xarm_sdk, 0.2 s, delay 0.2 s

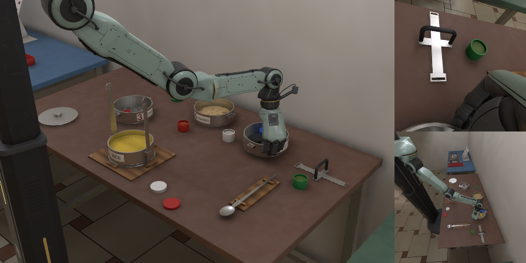R 722 -83 48, 16 37 -92, -37 -84 -40, 0, tips 19 48 148, 27 65 149, 5 67 150, -16 61 145. Base. Camera -310 -1288 999, 45 75 -49, 85 -52 -2
arm.set_servo_cartesian([722.1, -83.4, 47.8, -156.3, 0.0, -23.5])
arm.set_gripper_position(0)
arm.move_thumb(18.7, 47.5, 147.6)
arm.move_index(27.2, 65.0, 149.5)
arm.move_middle(5.1, 66.7, 149.9)
arm.move_ring(-16.3, 61.2, 145.4)
base.move(0.0, 0.0, 0.0)

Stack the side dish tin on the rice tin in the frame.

arm.set_servo_cartesian([722.0, -83.2, 55.8, -155.8, 0.0, -23.6])
arm.move_thumb(23.2, 80.9, 130.9)
arm.move_index(26.1, 45.5, 140.3)
arm.move_middle(6.1, 53.6, 143.9)
arm.move_ring(-16.3, 60.7, 145.4)
